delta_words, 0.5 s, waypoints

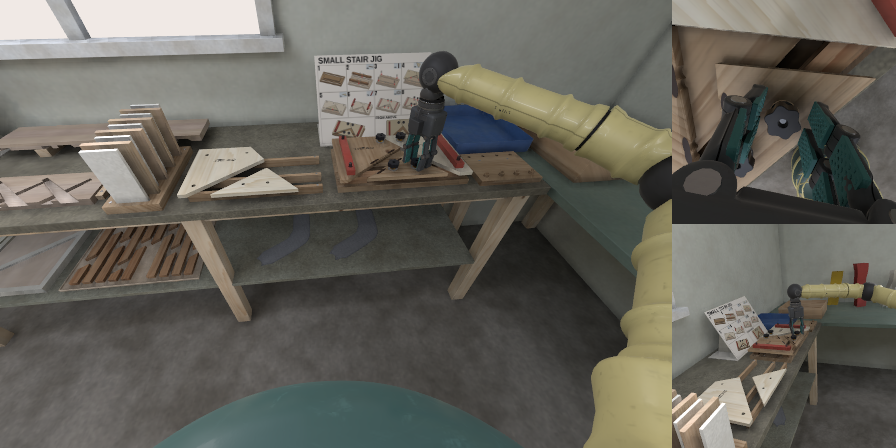R 241 423 696, 0 100 0, 55 0 -83, 44. Base. Head -2 45. Camera 494, 0 71 71, 100 0 0

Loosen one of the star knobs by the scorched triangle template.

R left 1 away 1 cw 30 close 24 B500500500
